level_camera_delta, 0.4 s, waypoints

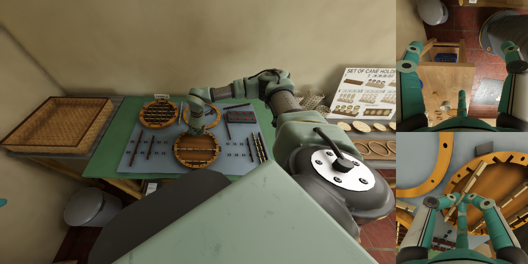R -4 589 445, 0 100 2, -2 2 -100, 1, tips 0 -12 146, 5 4 146, -6 4 146. L -515 328 10, 0 100 0, 86 0 51, 142, tips 0 82 147, 71 -41 147, -71 -41 147. Base. Head -30 53. Camera 645, 0 80 60, 100 0 0

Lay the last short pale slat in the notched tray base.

R500513500500500500502t500514492i484489488m515490489 L500500500500500500500 B500500500
